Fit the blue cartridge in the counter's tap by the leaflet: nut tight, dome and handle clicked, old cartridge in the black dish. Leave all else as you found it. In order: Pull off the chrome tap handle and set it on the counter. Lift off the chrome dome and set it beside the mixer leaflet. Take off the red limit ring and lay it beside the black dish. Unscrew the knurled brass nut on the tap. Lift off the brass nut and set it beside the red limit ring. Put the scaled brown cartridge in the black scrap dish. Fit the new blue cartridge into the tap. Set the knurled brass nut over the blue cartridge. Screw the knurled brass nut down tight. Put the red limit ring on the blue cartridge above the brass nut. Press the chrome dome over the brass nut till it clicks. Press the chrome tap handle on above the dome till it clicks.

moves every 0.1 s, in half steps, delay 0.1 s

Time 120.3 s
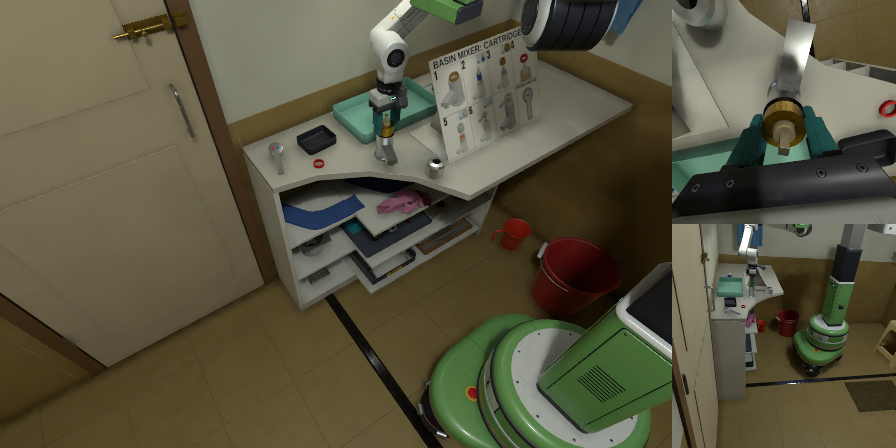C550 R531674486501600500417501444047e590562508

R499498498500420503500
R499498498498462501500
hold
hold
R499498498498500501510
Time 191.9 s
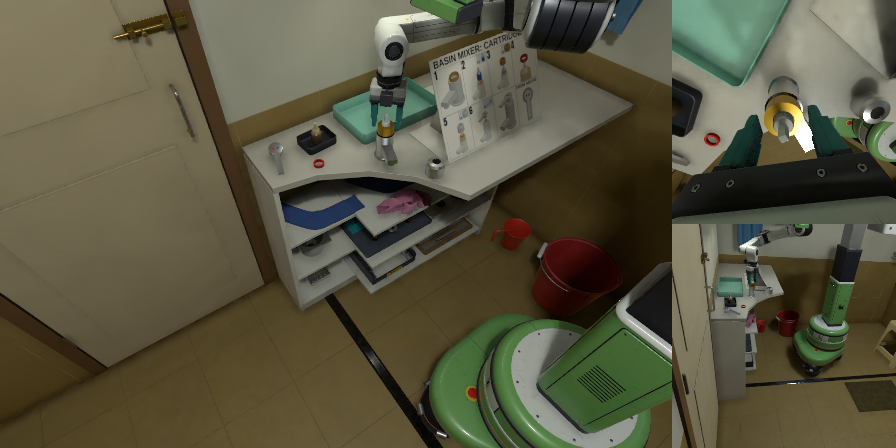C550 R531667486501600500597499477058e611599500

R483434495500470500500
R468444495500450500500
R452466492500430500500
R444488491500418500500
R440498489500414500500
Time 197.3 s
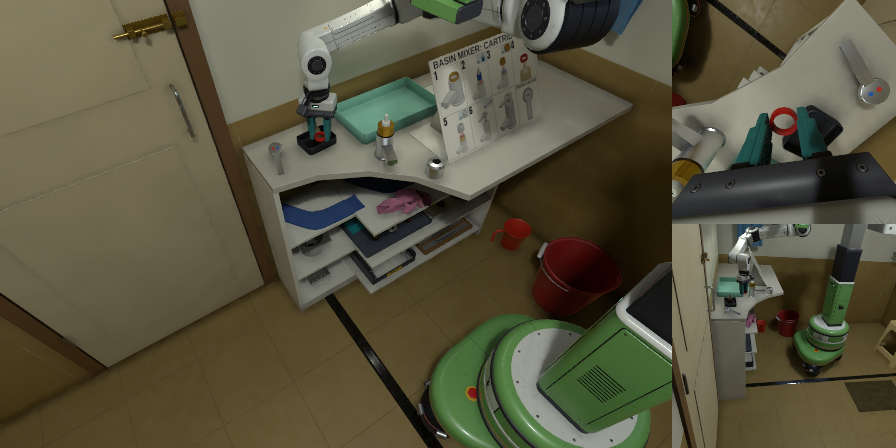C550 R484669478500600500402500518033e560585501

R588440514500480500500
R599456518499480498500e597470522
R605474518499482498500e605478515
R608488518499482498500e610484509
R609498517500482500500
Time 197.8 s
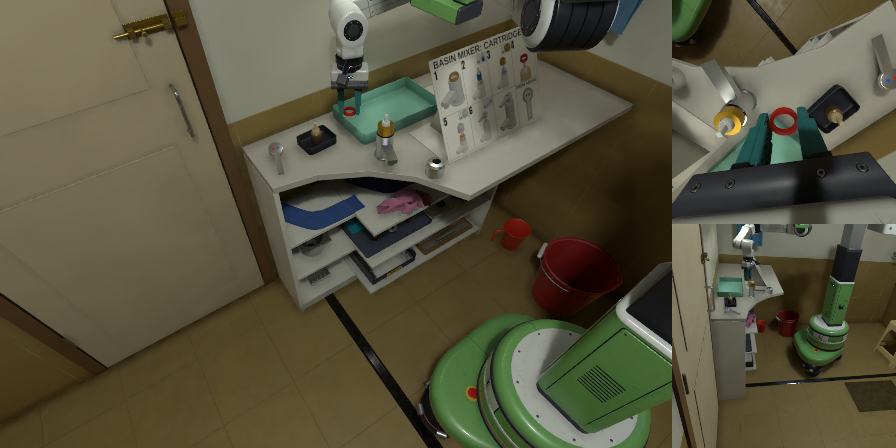C550 R507654482499600500400499501033e583575508

R601506516502484499500
R577526512500488497500
R550546508499492498500
R524552504
R507544502
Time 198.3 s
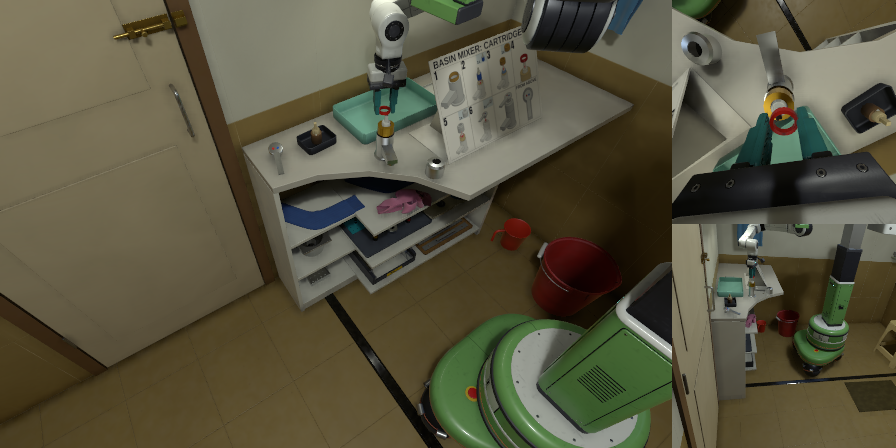C550 R530659486500600500401500488033e605574507

R500526500
hold
hold
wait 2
R500500500
R500502500
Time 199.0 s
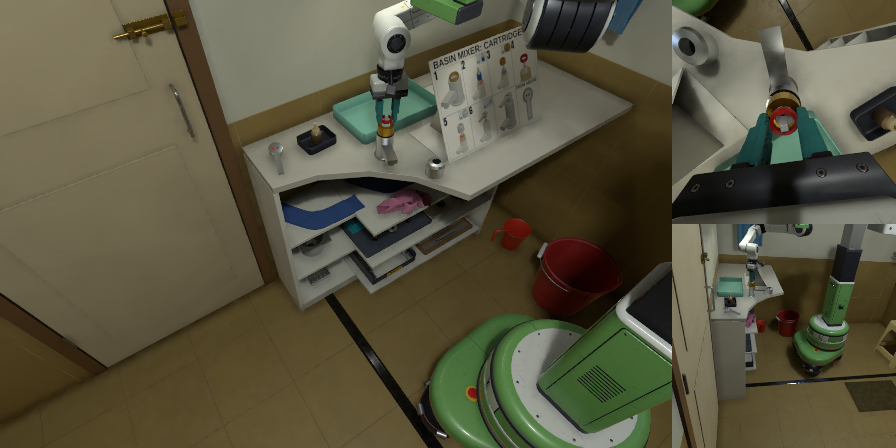C550 R531665486500600500401500488033e606578507

R500506500
R500510500
R500510500
R500508500
R500508500
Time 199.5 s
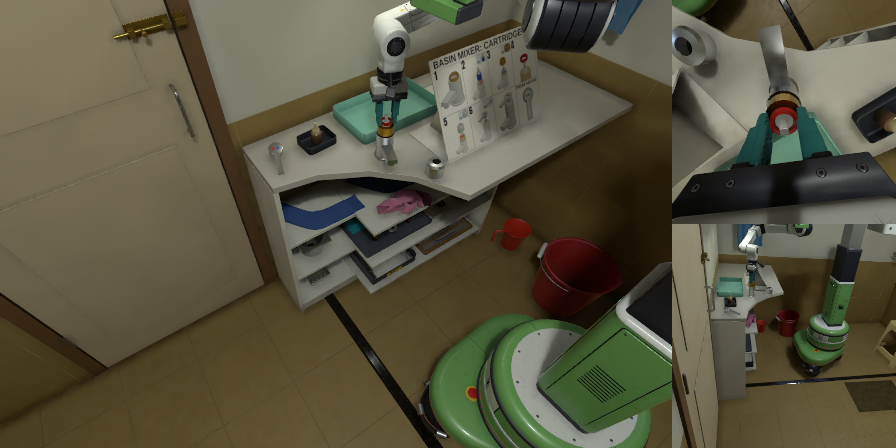C550 R531667486500600500401500488033e605579506

R500510500
R500510500
R502506499
R500500500
hold
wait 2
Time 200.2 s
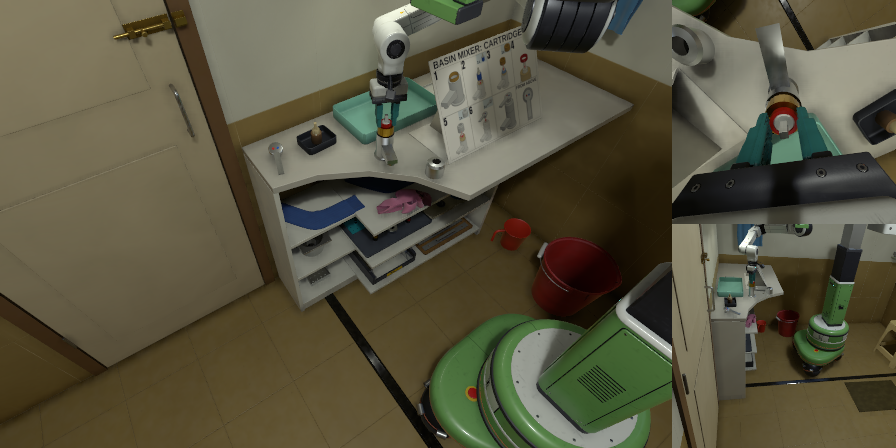C550 R531668486500600500401500488033e605580506

hold
hold
R502500499500500500539
hold
hold
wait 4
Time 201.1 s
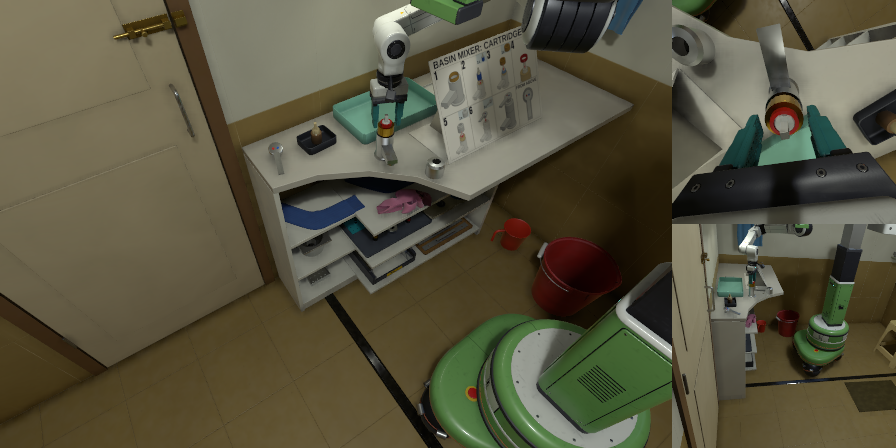C550 R531668486500600500401500488061e605580506

hold
hold
hold
R500486500
R500464500
R505446496
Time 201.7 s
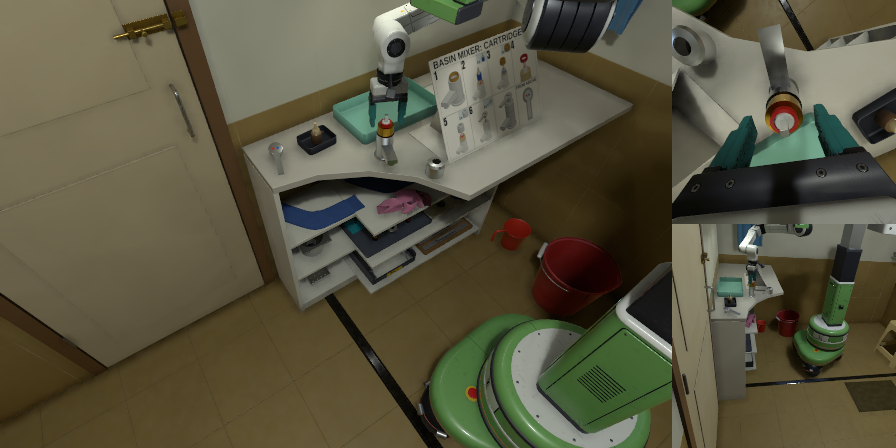C550 R531666486500600500401500488072e605579506

R512438493500502500500
R531446480500506500500
R555466463500510500500
R575488452500516500500
R585502446500520500500e574504476
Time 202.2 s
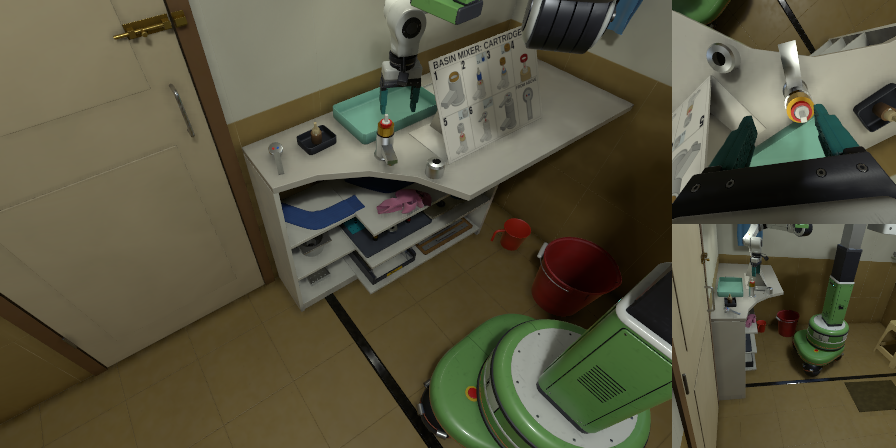C550 R540654481500600500400500494072e612570506

R586516444500520500500
R581530447500520500500
R570546453499520498500
R559560462499520498500
R544574472500518500500
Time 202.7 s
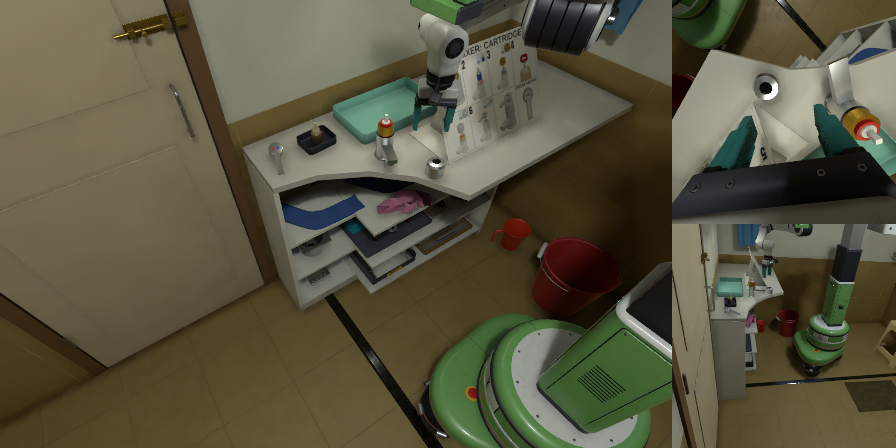C550 R561662467500600500401500512072e631574499

R531582480500516500500e528564475
R517576489499512498500e515560480
R508560494
R503538497
hold
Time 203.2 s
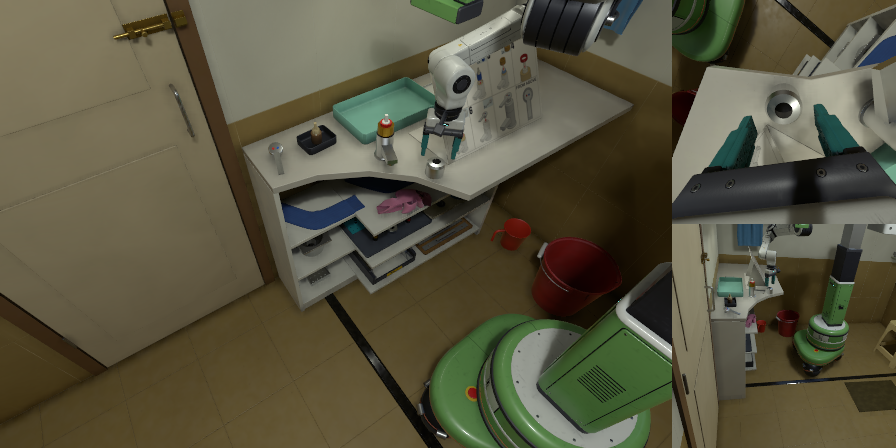C550 R567681464500600500403500523072e637588493

R500502500
hold
hold
R500516500
R499534498
R499546498
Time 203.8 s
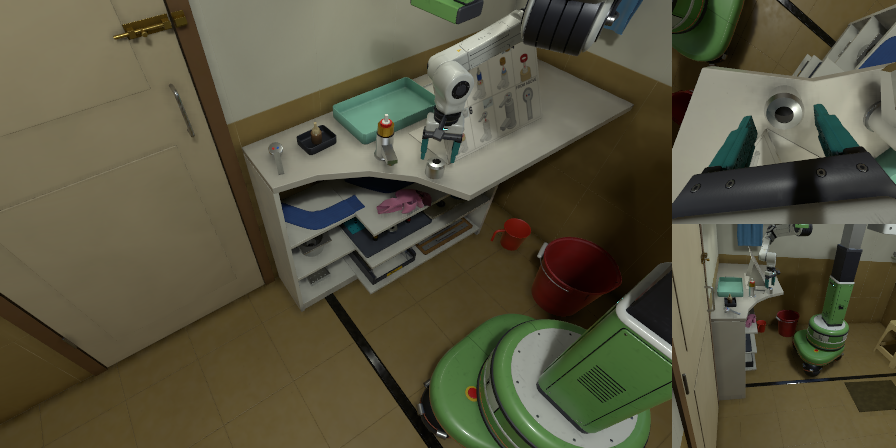C550 R567684464500600500403500523072e636590493

R499548498
R499542498e497532490
R499532498e500526490
R500518497e501514494
Re500504500
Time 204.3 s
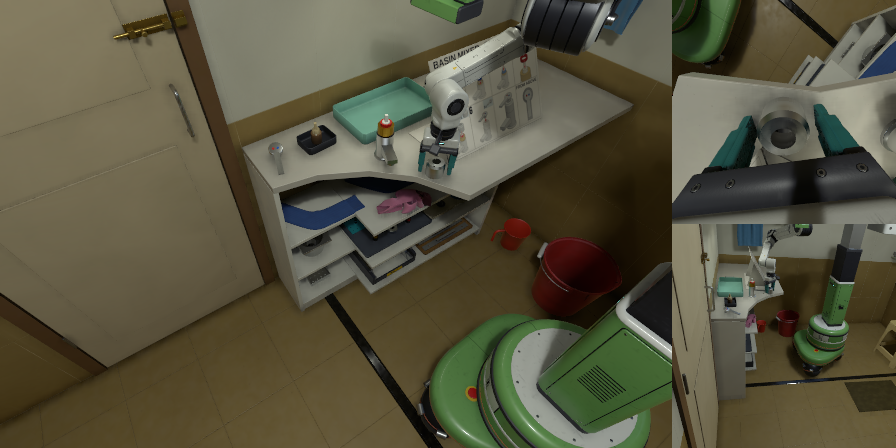C550 R566695463500600500403500523072e634598491

R500500500
hold
R500498500500500500460
R500500500501500502460
R500500500501500502460
hold
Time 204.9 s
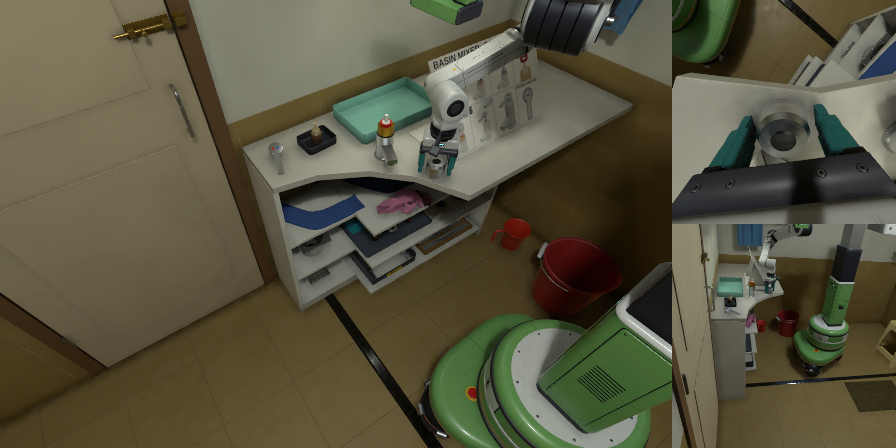C550 R566695463500600500403500523072e634598491

R502498499499500498460
R500498500499500498460
R500500500500500500490
R500500500500500500490
R500496500500500500490
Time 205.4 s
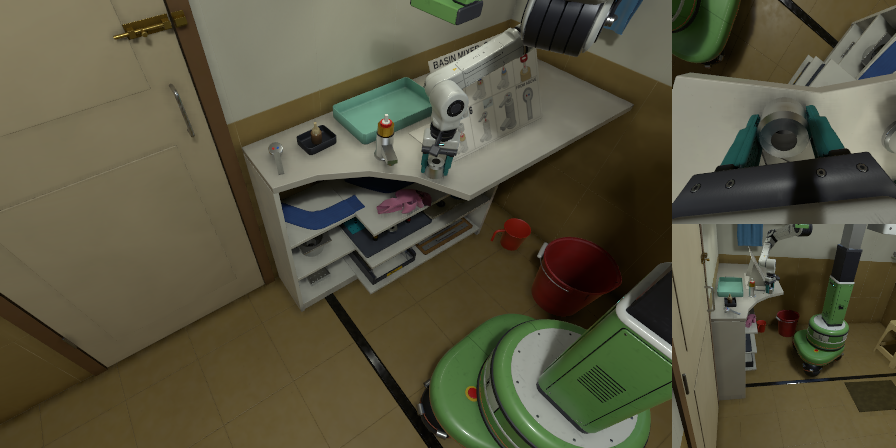C550 R566695463500600500403500523054e634598491

R500476500
R500450500
R498424501500498500500
R495406504500494500500e507440515
R488398507500490500500
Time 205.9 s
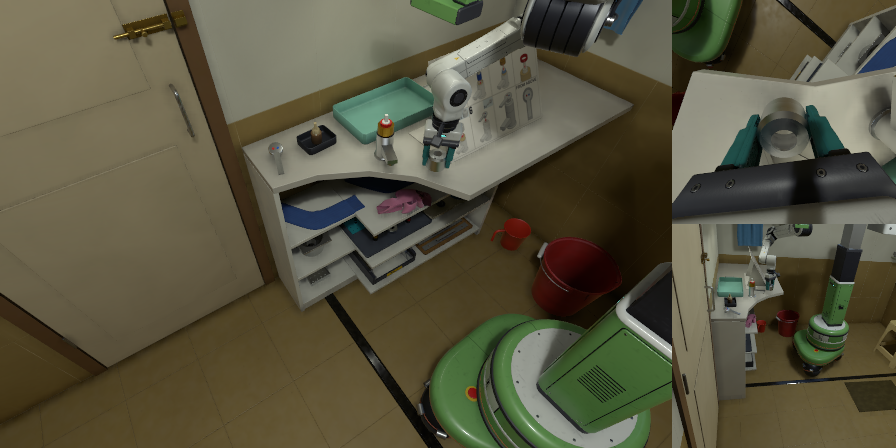C550 R566685463500600500402500522054e635592493

R479400515500486500500
R463408525500482500500
R450418533500482500500
R435434540500482500500e447458527
R424448549500482500500
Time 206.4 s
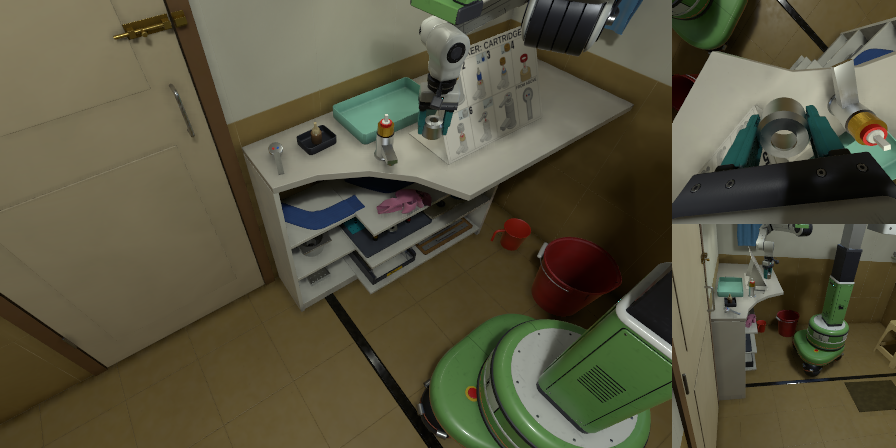C550 R559660468500600500400500509054e630573500

R416466555500482500500
R414482556500482500500
R421500551501484502500
R431516545501486502500
R454536529501490502500
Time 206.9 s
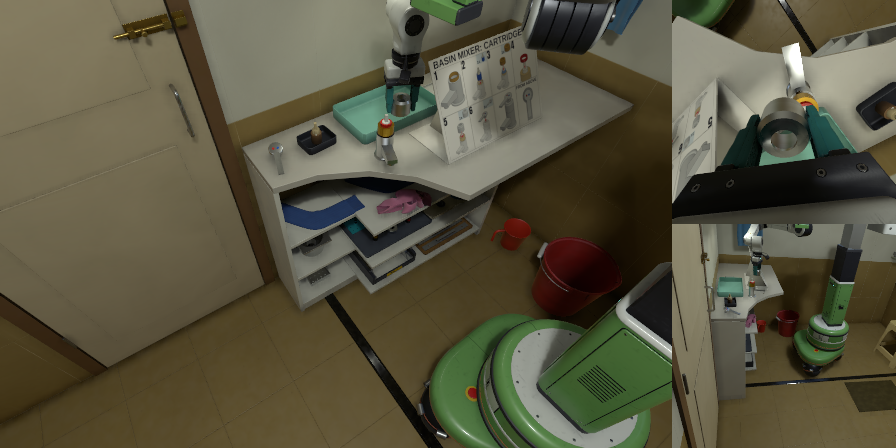C550 R537653482501600500400501493054e612569506

R477554513
R494556502
R500544500
R500524500
R500508500
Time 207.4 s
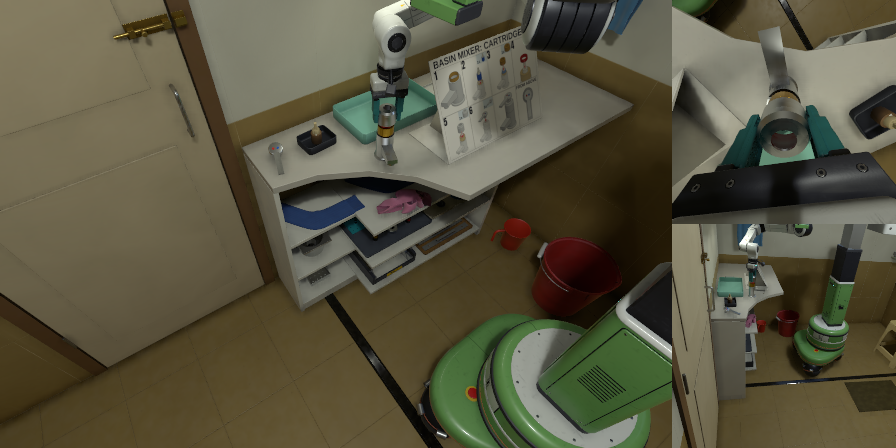C550 R531665486500600501401500489054e605576507

hold
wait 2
R502500499
R503502500
R501504502
R500508500
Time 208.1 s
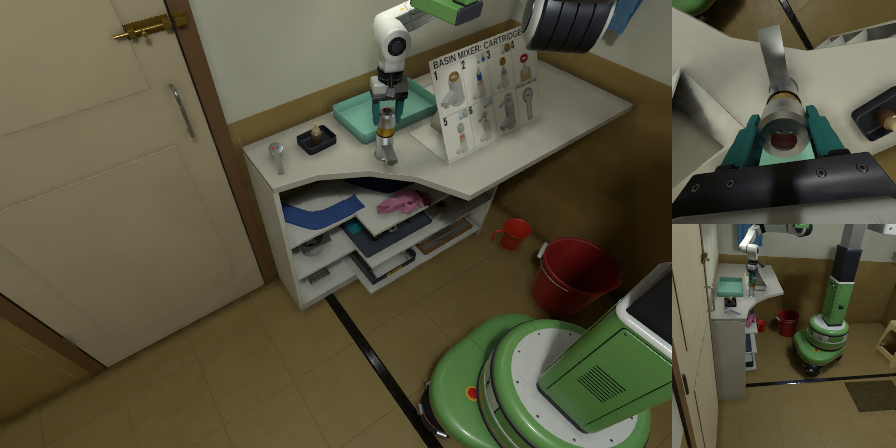C550 R531666486500600501401500489054e605577507

R500510500
R500510500
R500510500
R500510500e503514497
R500510500
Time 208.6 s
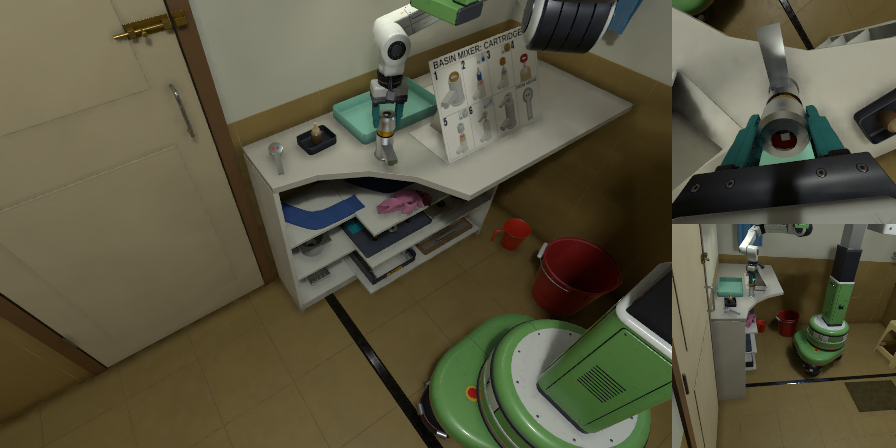C550 R531669486500600501401500489054e605579507

R500510500
R500510500
R500510500
R499510498
R499510498
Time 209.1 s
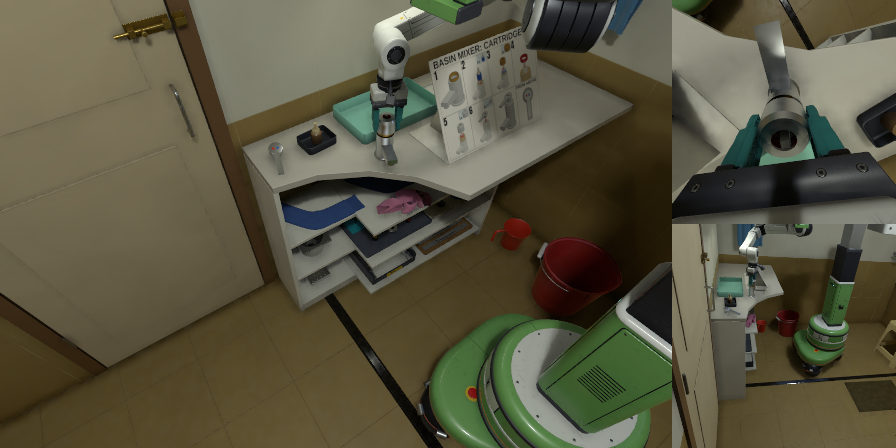C550 R531672486500600501401500489054e605582506

R500510500
R502510499
R502510499
R502514499
R502518499
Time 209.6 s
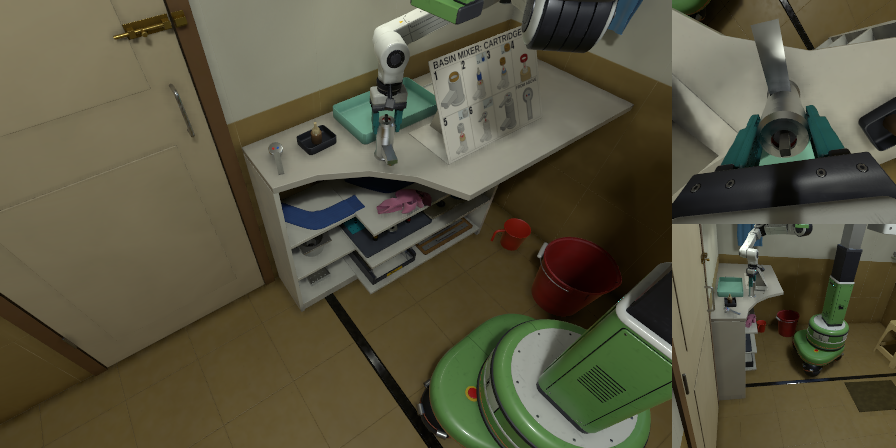C550 R531674486500600500401500489054e604583506

R502522499
R500526500
R502530499
R500500500500500500500
hold
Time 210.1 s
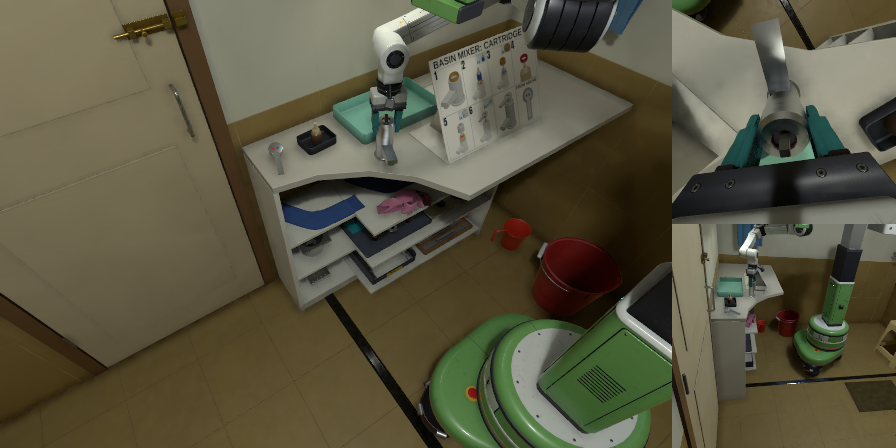C550 R531674486500600501401500489054e604583506

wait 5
R502498499
hold
hold
R502498499500498500512
hold
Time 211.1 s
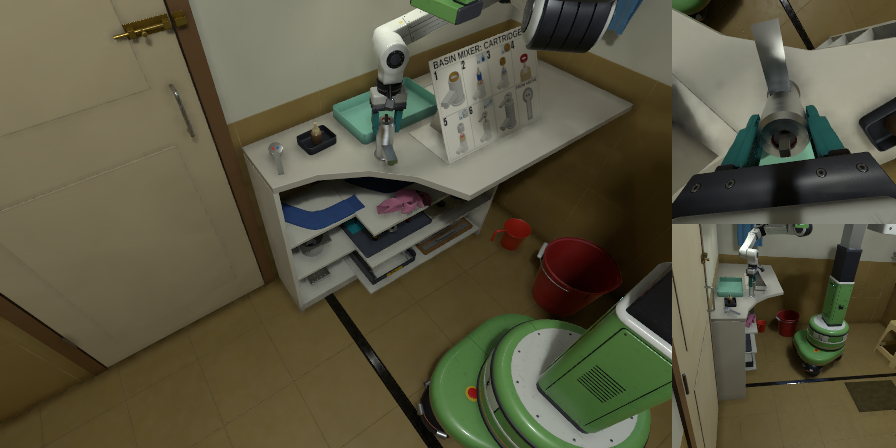C550 R531674486500600500401500489054e604583506

R502498499500500500500
hold
hold
hold
hold
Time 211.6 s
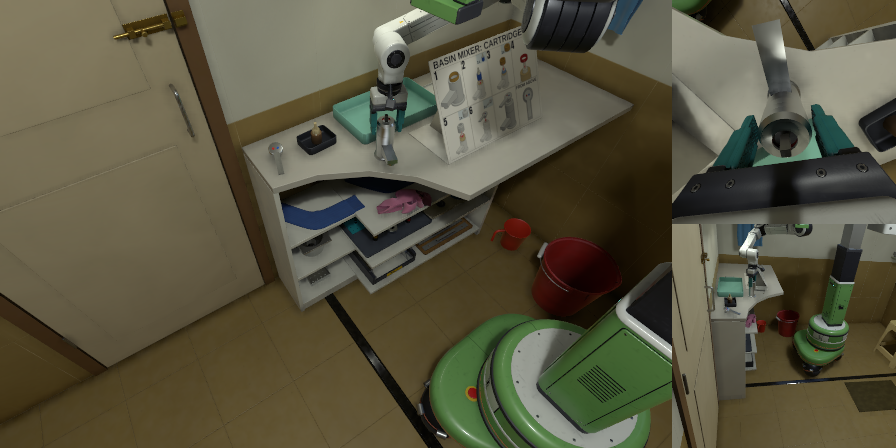C550 R531674486500600500401500488066e604582506

hold
R500486500
R500464500
R500442500
R500432500
R489432499
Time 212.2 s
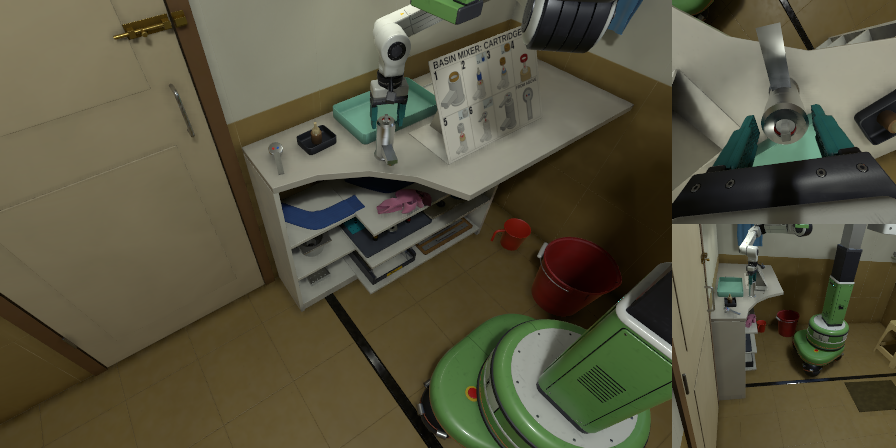C550 R531667486500600501401500488066e605578507

R471438495503498500500
R441456491506498501500
R415478487508498501500
R395494485511496501500e386508502
R389500484514496501500
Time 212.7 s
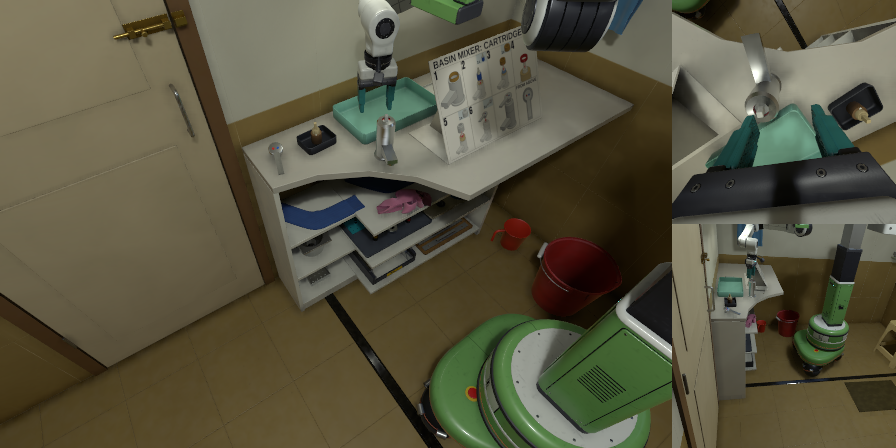C550 R519654484499600504401500487066e594570508

R389500484515496503500
R391498486515496503500
R391498486515496503500
R388498485515496503500
R389502487515496503500
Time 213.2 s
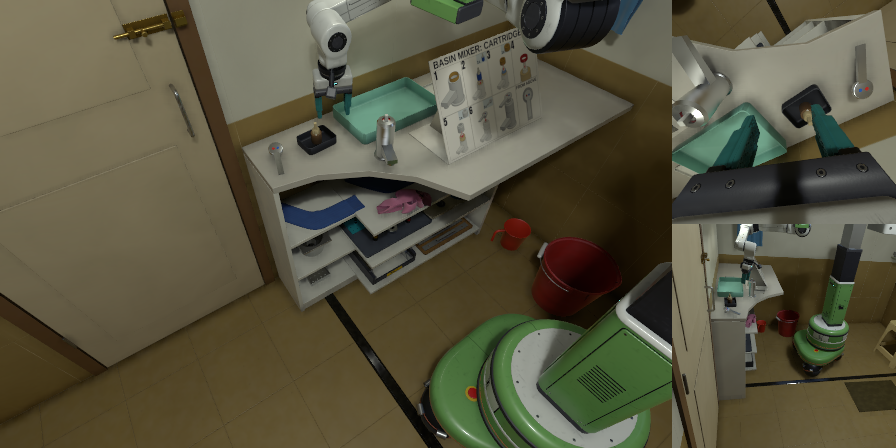C550 R490654480497598517401500483066e563571504

R390508488514496504500
R397520493514496504500
R403534501515496503500
R414550511515496503500
R428564519514496504500
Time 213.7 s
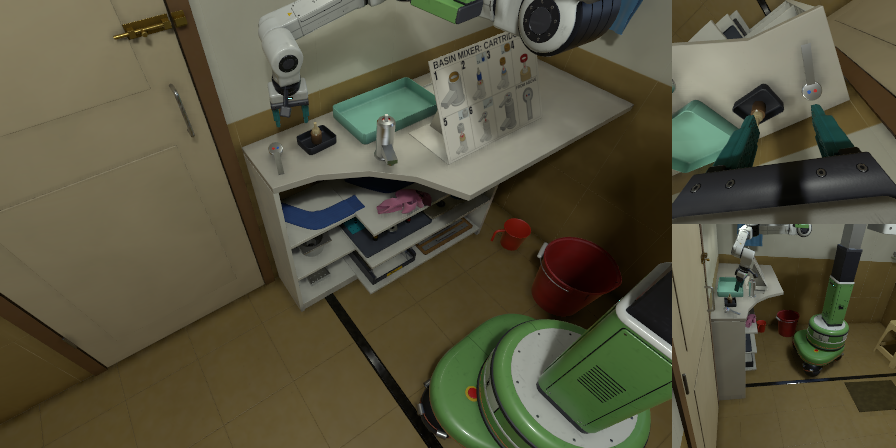C550 R461658478494595530402500480066e536574490

R449576529511496504500
R464582535507496502500
R478576533504498502500
R490562526
R497540518
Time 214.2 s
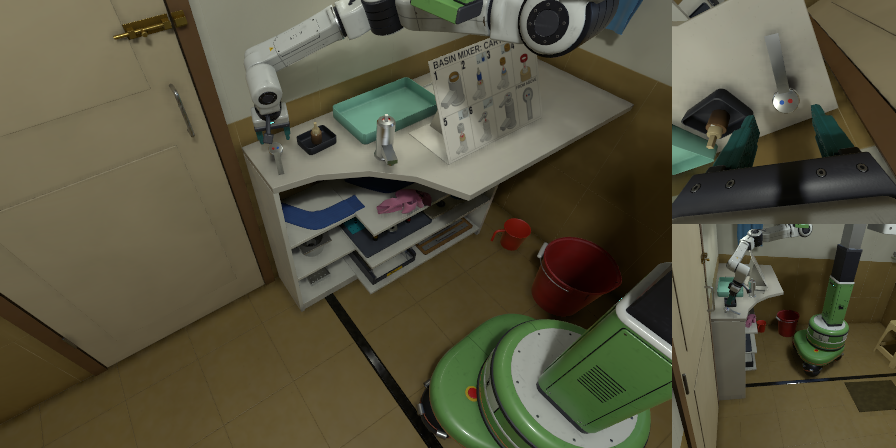C550 R447677484492592537403500478066e525587478

R499518508
hold
hold
hold
hold
R499514506
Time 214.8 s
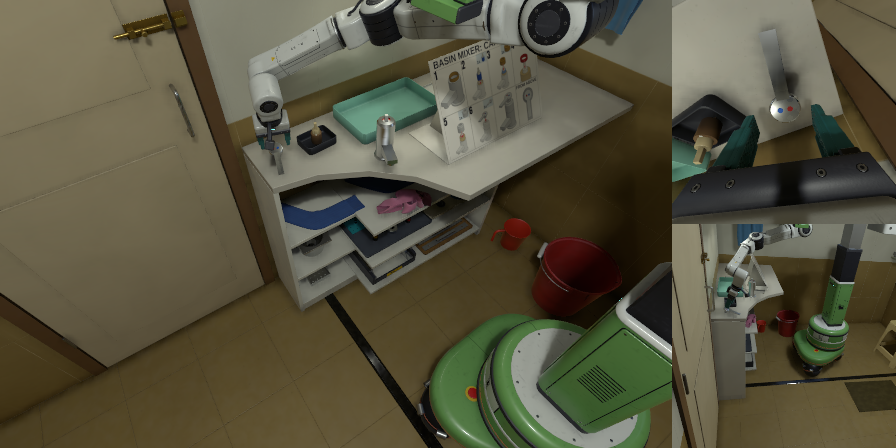C550 R447682486491592538403500477066e525590476

R497530513500498500500
R495542517
R494542518501496502500
R494538515
R494528512
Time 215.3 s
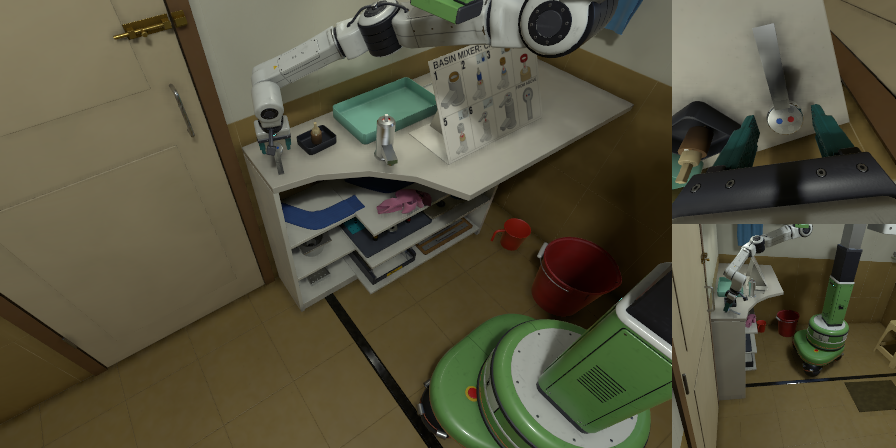C550 R446690490490592538403500476066e524596473

R497516505
hold
hold
hold
R501498502500500500460
R501498502500500500460
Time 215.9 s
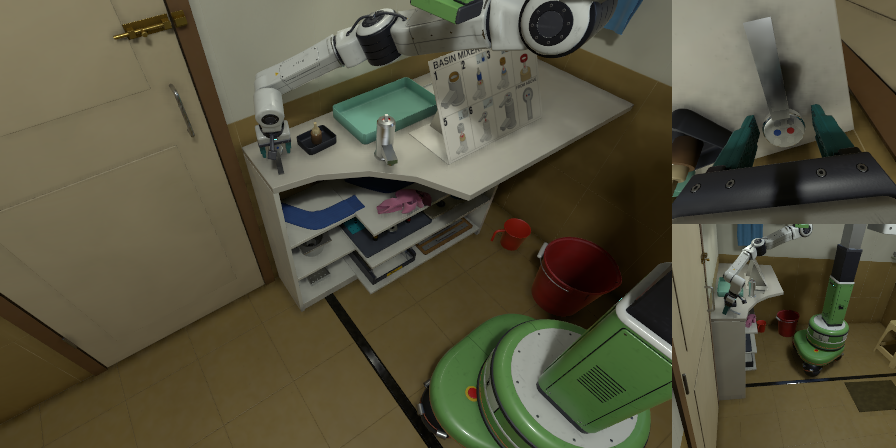C550 R445694491490592538403499475066e523599470

R500498500500500500460
hold
hold
R502500499500500500460
R502500499500500500460
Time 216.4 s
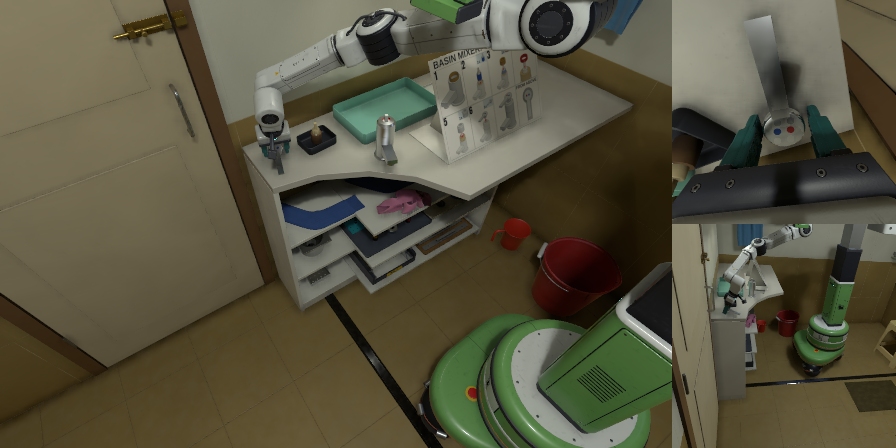C550 R445694491490592538403500475052e523599470

R500500500500500500490
R500500500500500500490
R500500500500500500490
R500486500
R500460500
R503428500
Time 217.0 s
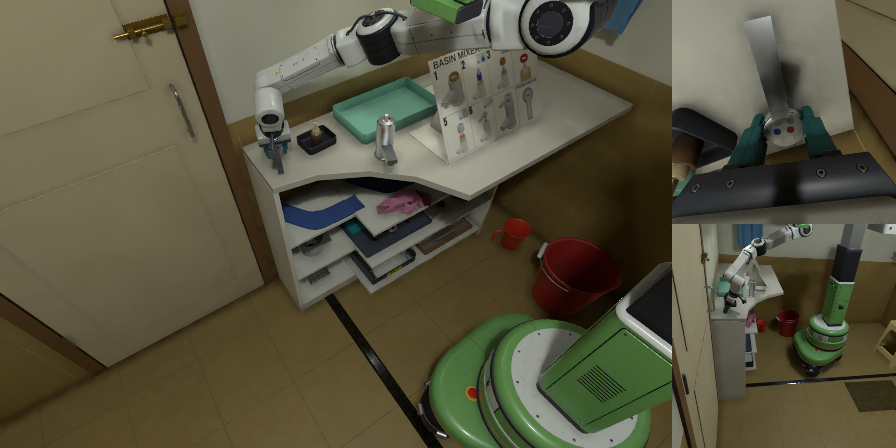C550 R445693491490592538403500475045e523598471

R504404499497502500500
R514392499493502498500e525440550
R526390497490504498500e538440554
R546398496489504496500
R565410494486504496500
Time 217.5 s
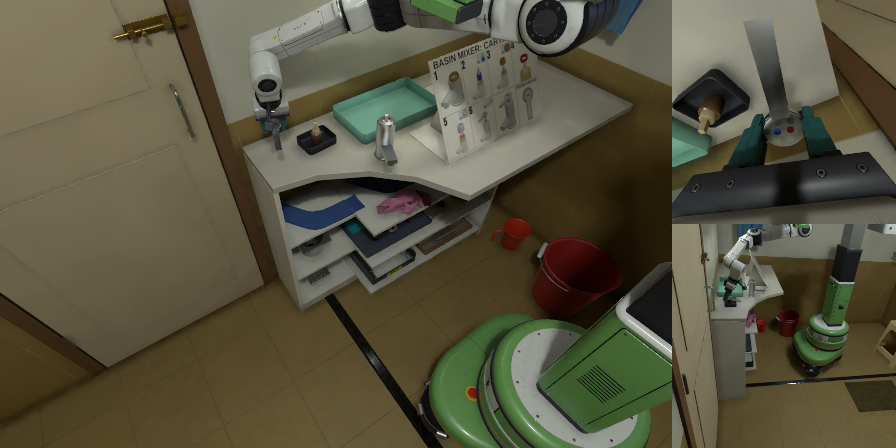C550 R448669491491593535403499477044e529583483

R582428493485506497500
R597446493485506497500
R606466491483504495500
R612480492483504495500
R613492491485506497500
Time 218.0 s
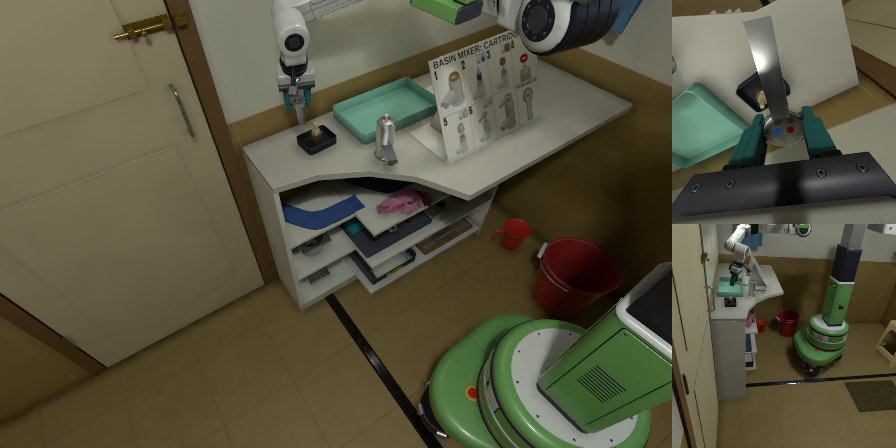C550 R471652490495597523402499481044e550572499

R613496491485506497500
R613498491485506497500
R613500491485506497500e609508520
R615500492485504497500
R613500493485504497500
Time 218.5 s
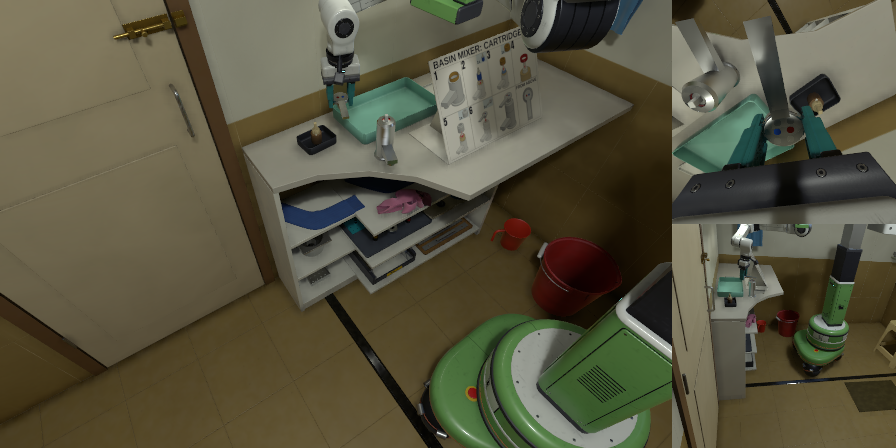C550 R501651488498599510401500486044e578571507

R609502492487504497500
R602506492492504499500
R580516494494502499500
R549530497
R522530498
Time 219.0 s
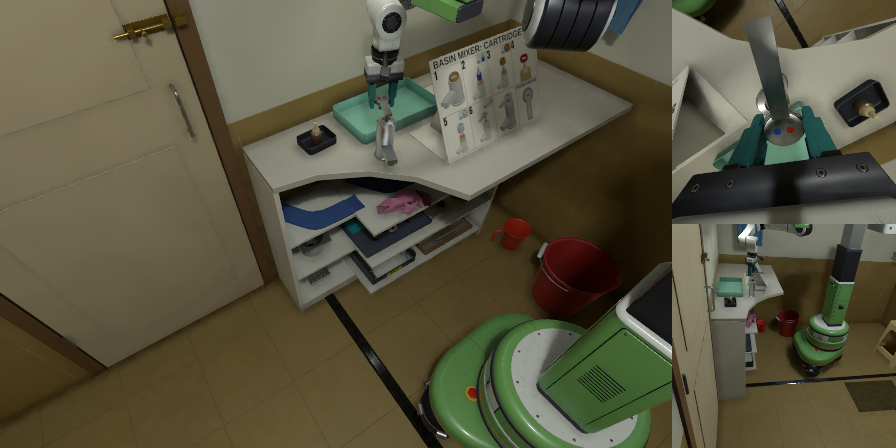C550 R528653486499600501401499489044e605571507

R507516499
hold
hold
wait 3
R498502501
R500508500
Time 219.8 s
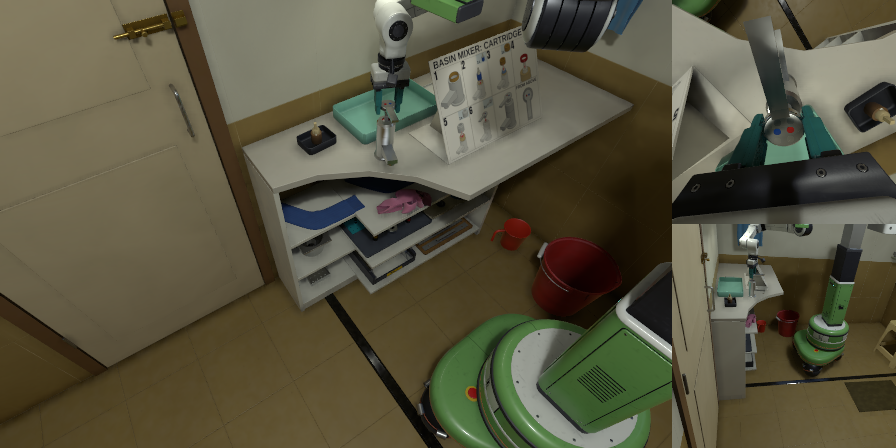C550 R531657486500600500401500488044e607573507

R499510498
R499510498
R500510500
R502512499
R502510499
